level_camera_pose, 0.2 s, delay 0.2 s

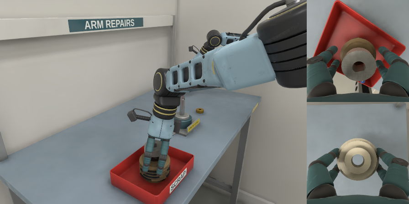R 206 306 1163, -38 88 28, 59 0 81, 75, tips 19 -45 131, 19 46 131, -19 45 131, -19 -45 131. L 0 370 516, -18 98 2, 9 -1 100, 89, tips 18 53 131, 19 -52 131, -19 -53 132, -19 52 131. Base. Camera 438, 0 37 93, 100 1 0
R552577541462588528559500581075t500500500i500500500m500500500r500500500 L500593379482598502509499600089t500500500i500500500m500500500r500500500 B500500500

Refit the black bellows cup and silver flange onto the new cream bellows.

R546553521460589521546500589060t500508500i500486500m500486500r500514500 L500588379499600500483500599088
